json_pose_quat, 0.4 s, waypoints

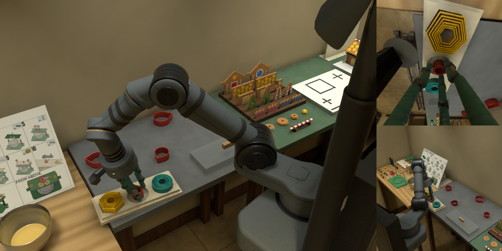R 508 236 41, -1 -26 -97, 81 56 -16, 38. Base. Camera -233 677 944, 59 -53 -61, -68 -73 -2
{"arm": {"position": [0.508, 0.236, 0.041], "rotation": [0.056, 0.454, 0.881, -0.118], "gripper": 0.038}, "base": [0.000, 0.000, 0.000]}

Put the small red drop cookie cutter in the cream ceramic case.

{"arm": {"rotation": [0.058, 0.454, 0.881, -0.117], "gripper": 0.053}, "base": [0.000, -0.001, 0.000]}
